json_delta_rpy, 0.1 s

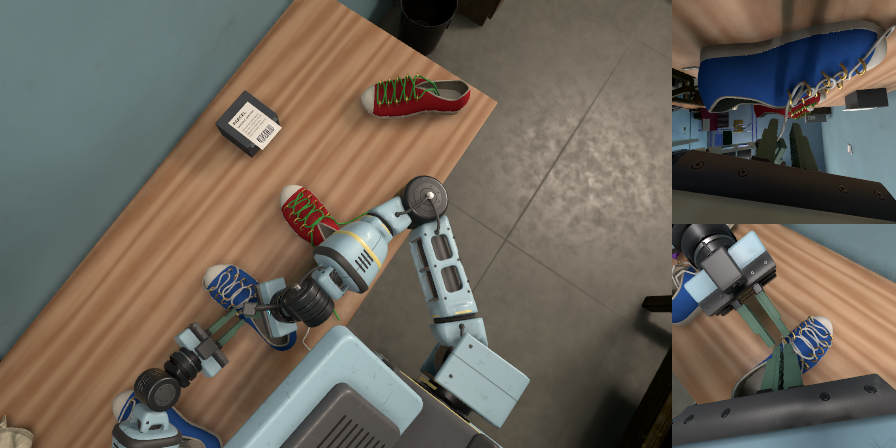R 490 -75 154, 48 46 -75, 79 -60 14, 3. L 510 -38 127, -11 -89 -45, 93 -25 25, 18. Base. Camera 350 -181 1175, 10 -16 -98, -80 -60 1

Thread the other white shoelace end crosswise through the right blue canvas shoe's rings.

{"right": {"position": {"x": -0.4, "y": -0.2, "z": -0.1}, "grip": 0.00}}
